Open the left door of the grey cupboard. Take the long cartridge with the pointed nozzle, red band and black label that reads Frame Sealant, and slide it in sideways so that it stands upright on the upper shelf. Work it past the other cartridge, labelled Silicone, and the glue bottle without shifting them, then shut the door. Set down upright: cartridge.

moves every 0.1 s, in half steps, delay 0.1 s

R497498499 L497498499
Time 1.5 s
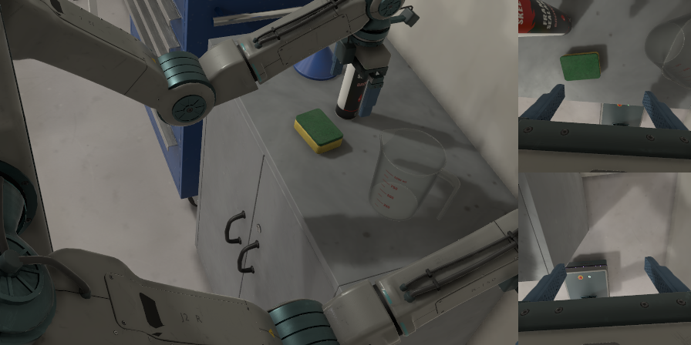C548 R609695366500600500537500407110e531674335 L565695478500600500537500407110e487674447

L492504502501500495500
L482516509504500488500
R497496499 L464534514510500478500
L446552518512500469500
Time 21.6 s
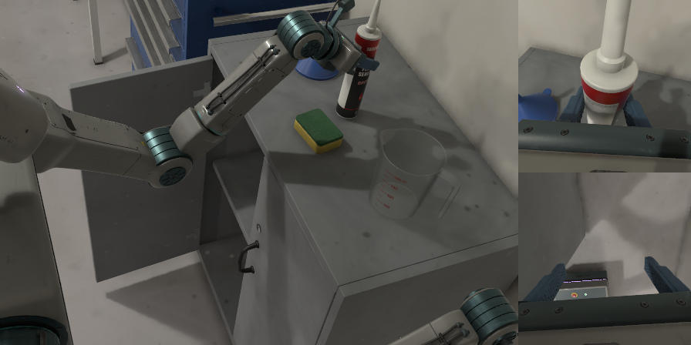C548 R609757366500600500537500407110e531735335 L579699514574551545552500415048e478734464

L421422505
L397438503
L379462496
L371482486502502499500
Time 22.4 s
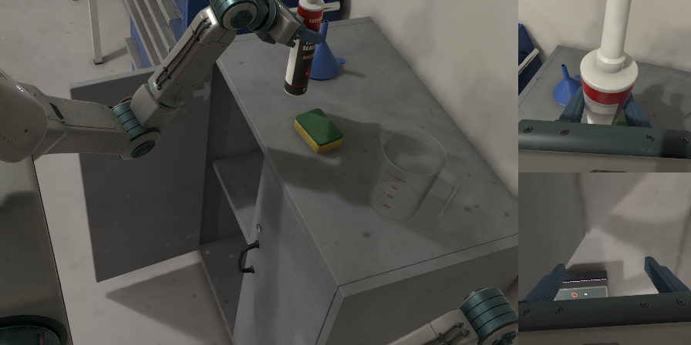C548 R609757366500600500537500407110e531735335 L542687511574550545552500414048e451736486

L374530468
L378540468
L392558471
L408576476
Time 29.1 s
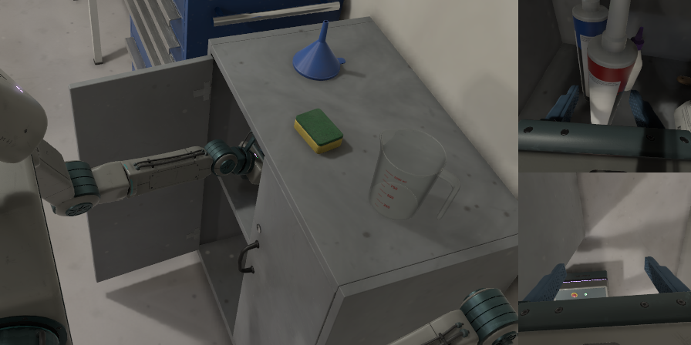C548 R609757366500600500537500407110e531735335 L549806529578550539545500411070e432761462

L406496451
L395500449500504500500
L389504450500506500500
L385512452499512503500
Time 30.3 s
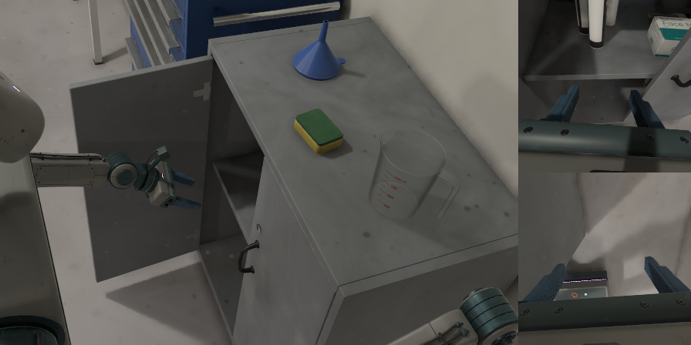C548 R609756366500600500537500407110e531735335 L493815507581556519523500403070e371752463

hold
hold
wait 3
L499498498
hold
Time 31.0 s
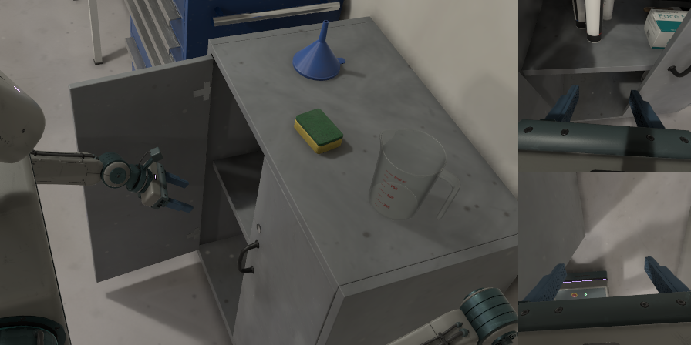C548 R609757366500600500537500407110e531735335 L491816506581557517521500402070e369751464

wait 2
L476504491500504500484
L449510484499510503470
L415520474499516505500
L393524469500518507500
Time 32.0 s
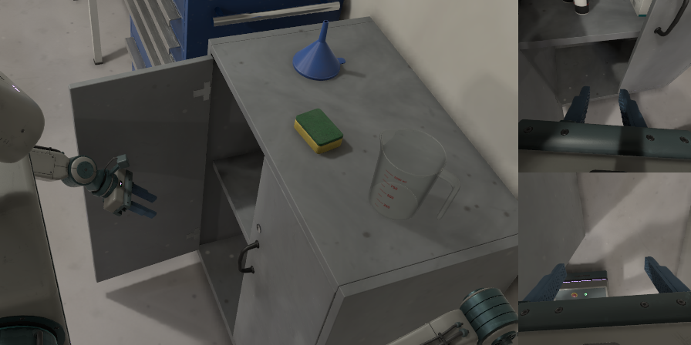C548 R609756366500600500537500407110e531735335 L465822499578562504506500400040e352736467

L369524471500518507500
L367520477500518507500
L368518486501520506500
L369516499500520504500
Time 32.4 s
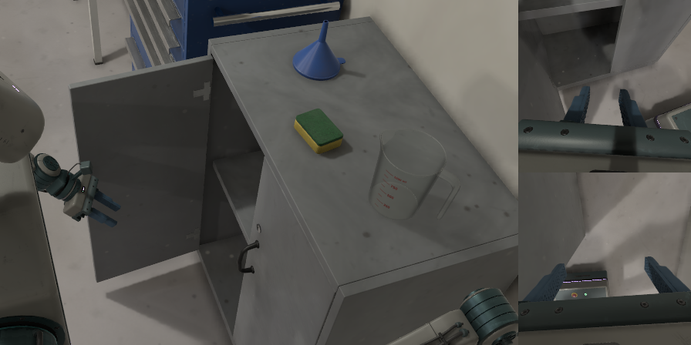C548 R609756366500600500537500407110e531735335 L445827494575566496496499400040e345727469

L375514526502522503500
L385512550500524504500
L405506578503524505500
L420500597501524506500
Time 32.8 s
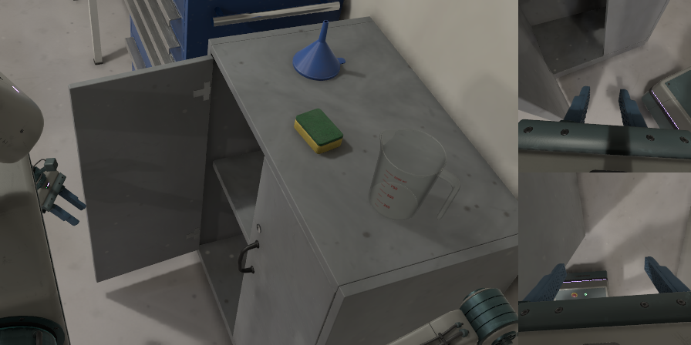C548 R609756366500600500537500407110e531735335 L420830499572568485481499402040e342717475

L441494612502524503500
L460488620502524503500
L479486624501522502500
L495484624502522503500
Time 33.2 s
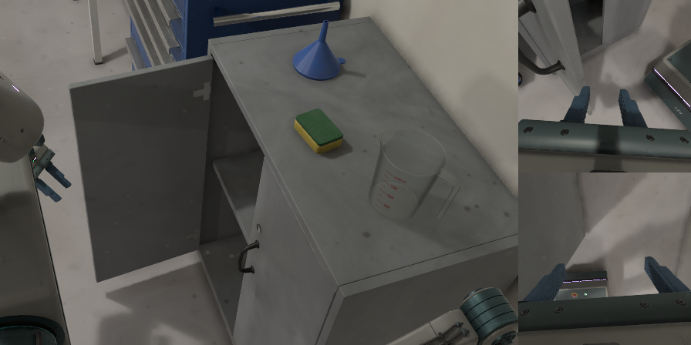C548 R609756366500600500537500407110e531735335 L410829519568570476466500406040e351720482

L515484615501520502500
L531486595501518502500
L549488559501514502500
L560492522
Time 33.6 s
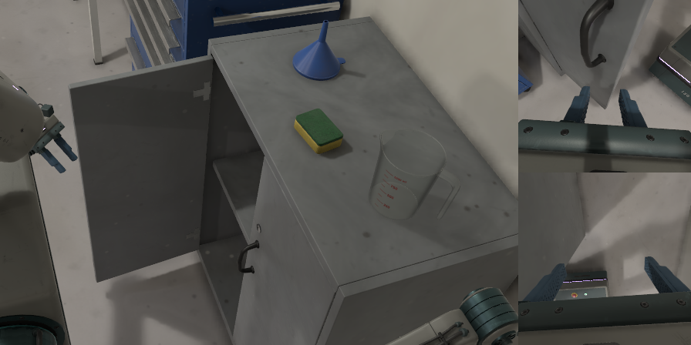C548 R609757366500600500537500407110e531735335 L412827539564570468455500411040e369730489

L565496492501504502500
L560496476
L551496472
L539496476
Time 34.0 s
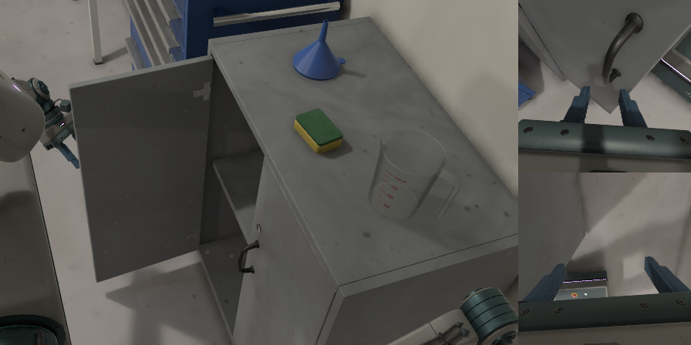C548 R609756366500600500537500407110e531735335 L422827539562571466452500412040e371730489

L526496482
L516496488499500498460
L508496493
hold
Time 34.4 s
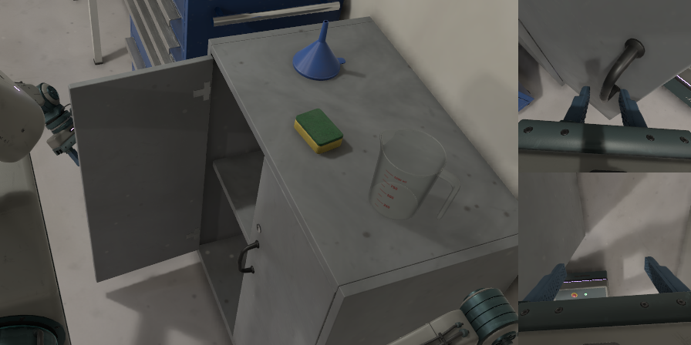C548 R609757366500600500537500407110e531735335 L428827535562571466452500412040e369730488

L502496499
hold
hold
hold
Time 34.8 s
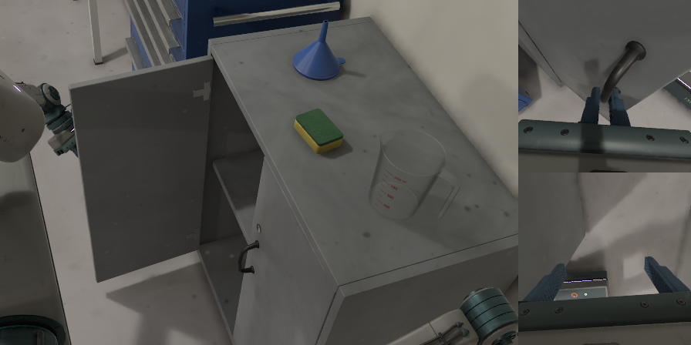C548 R609757366500600500537500407110e531735335 L428827535562570465452498412012e370731488

hold
L510498478504494500500
L519498454504486500500
L536498425504480500500
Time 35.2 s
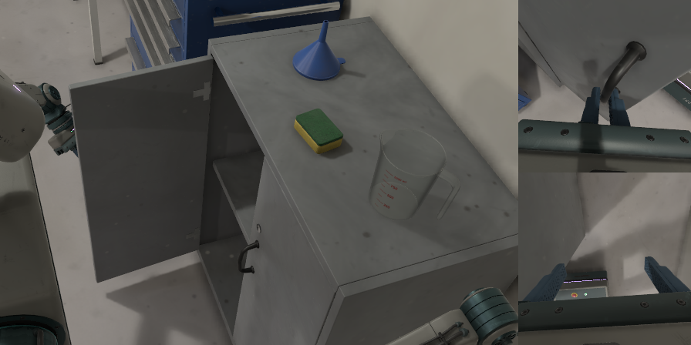C548 R609757366500600500537500407110e531735335 L428827535562570465453498412012e369730488

L548498408504476500500
R500498500 L558498402504474500500
L566498404504474500500
L574498409504474500500
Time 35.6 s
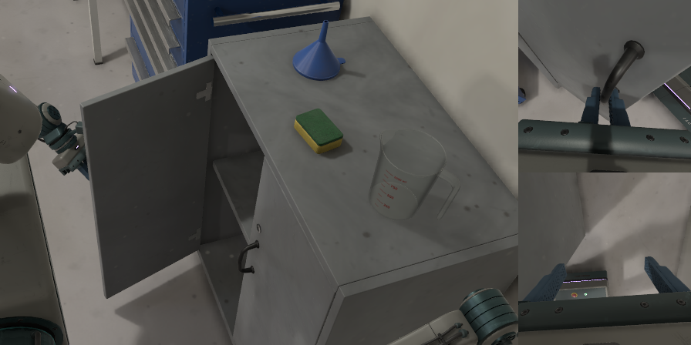C548 R609756366500600500537500407110e531735335 L436827520567570475467498406012e357726483

R500498500 L580498415503474501500
L586500421503474501500
L591500427503472501500
R500500500 L597500433502472499500
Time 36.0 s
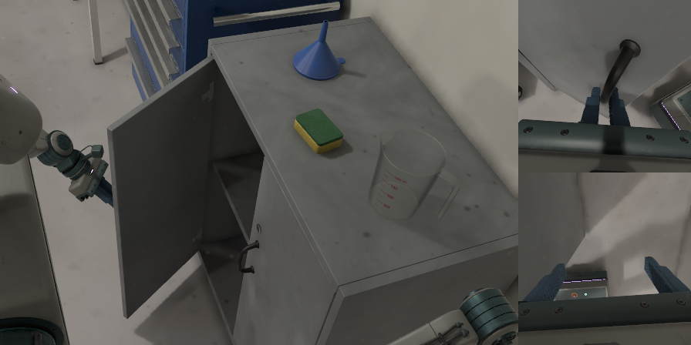C548 R609756366500600500537500407110e531735335 L450827504570571488484499401012e352729476

L601500439502472499500
L606498448502474499500
L609498456500474500500
L613498463500472500500
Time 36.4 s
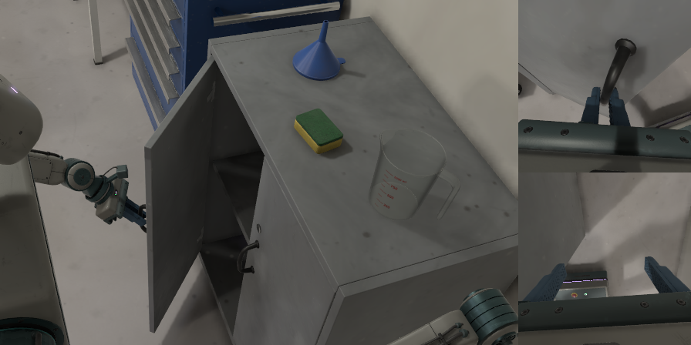C548 R609756366500600500537500407110e531735335 L470826491571571503504500400012e358746460

L615498471499472498500
L619498480499472498500
L620500486499472498500
L621500495499472498500
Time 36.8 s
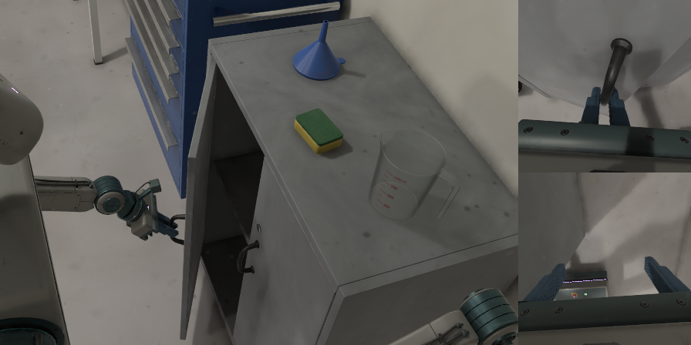C548 R609757366500600500537500407110e531735335 L487826486569571514519500402012e369758449

L616500503499474498500
L600500508499478498500
L582498512499482498500
L561500512499486498500
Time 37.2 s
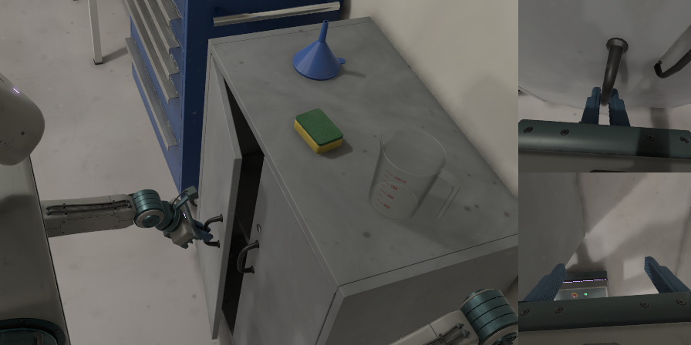C548 R609757366500600500537500407110e531735335 L510826486565571527537501407012e394769438

R497496499 L547500512499490498500
L532500511499494498500
L520500509499496498500
L510500506
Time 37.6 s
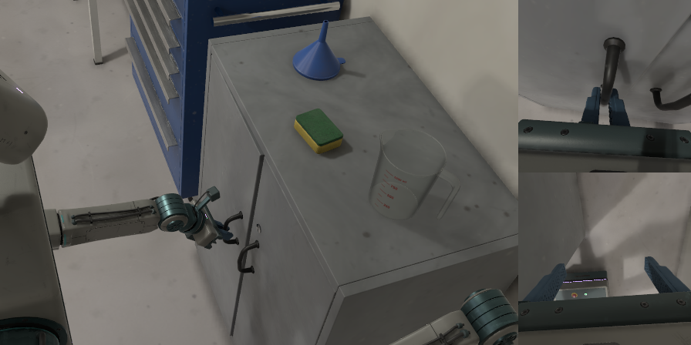C548 R610757366500600500537500407110e531735335 L519826488564571531544500410012e402771437

L508500505500498500540
L509500507500498500540
L509500507500498500540
L510500508498498501540
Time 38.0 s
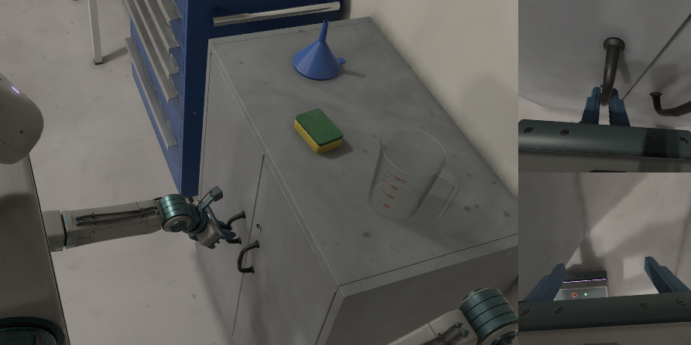C548 R609756366500600500537500407110e531735335 L520826488564570532544500410011e403771436

L510500508497498499540
R498498501 L502502503498500501532
R497496499 L496498498500500500500
L496496498
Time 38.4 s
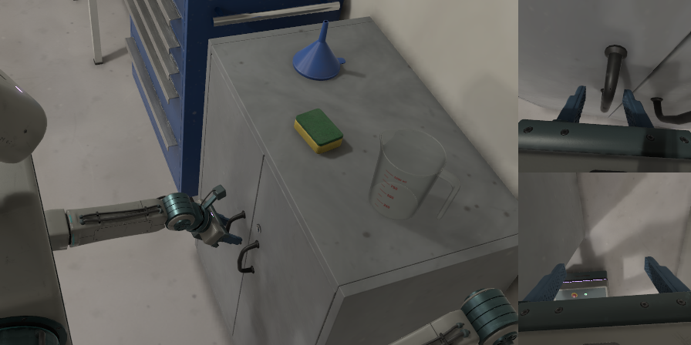C548 R610757366500600500537500407110e531735335 L521827490563571531545499411051e404771437

hold
hold
hold
hold
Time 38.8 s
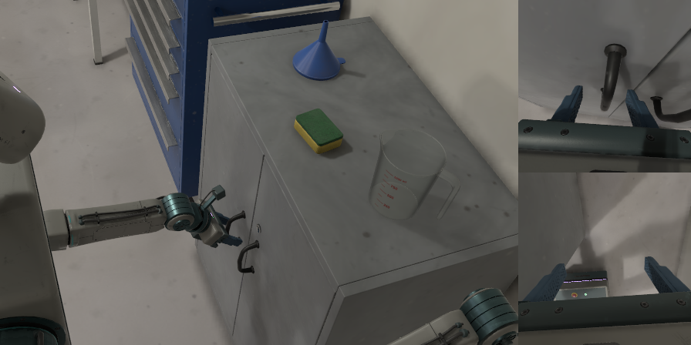C548 R609757366500600500537500407110e531735335 L521827489563571531545500411060e404771437

L487486494500500500506
L474472488500500500517
L460454480
L451444476500500500515
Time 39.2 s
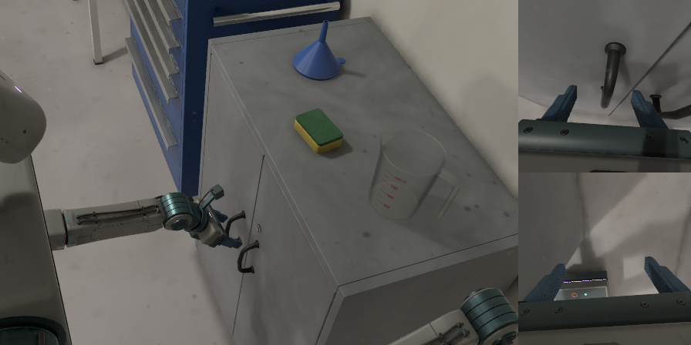C548 R609757366500600500537500407110e531735335 L519825489563571531545500411077e402771437

L440434470
L434430467500500500512
L434430467
L438436470500500500506
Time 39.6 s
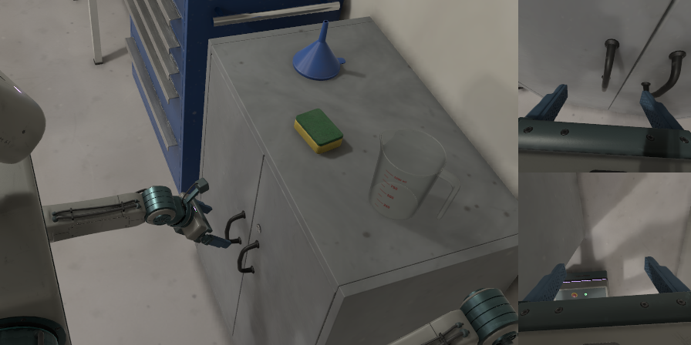C548 R609757366500600500537500407110e531735335 L510814484563571531545500411104e390769436

L451448476
L464462482
L480478491
hold
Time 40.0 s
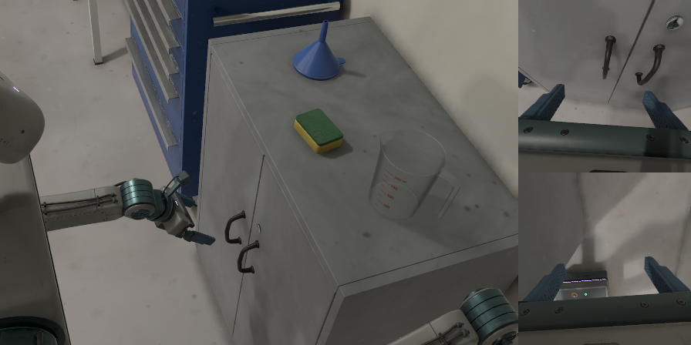C548 R609756366500600500537500407110e531735335 L500804479563571531545500411110e378765437

hold
hold
hold
L499496498
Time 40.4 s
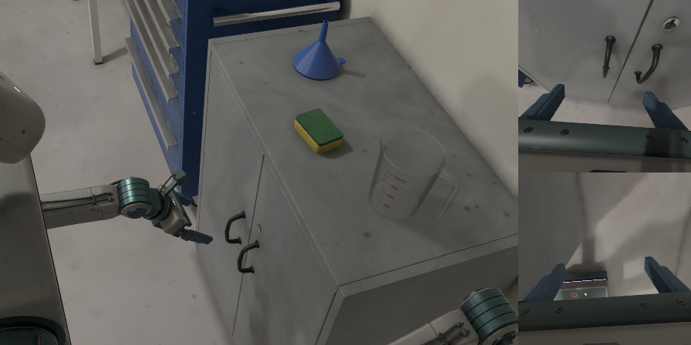C548 R609757366500600500537500407110e531735335 L499804479563571531545500411110e377765437

hold
hold
hold
hold
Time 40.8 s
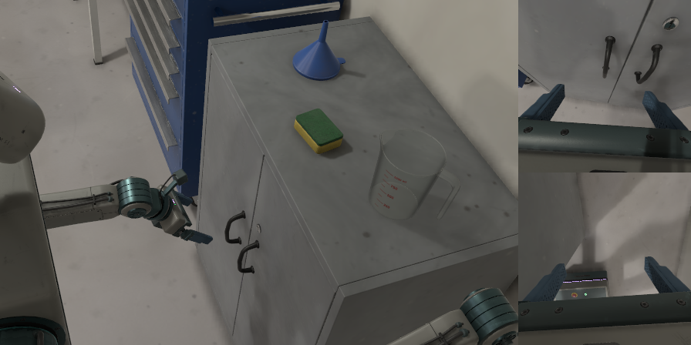C548 R609756366500600500537500407110e531735335 L499804479563571531545500411110e377765437

hold
hold
hold
hold
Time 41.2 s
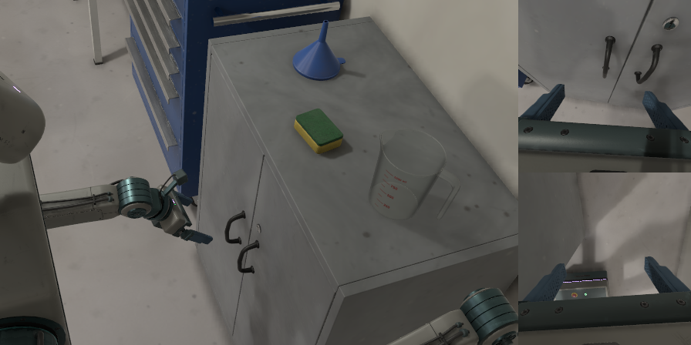C548 R609756366500600500537500407110e531735335 L499804479563571531545500411110e377765437

done
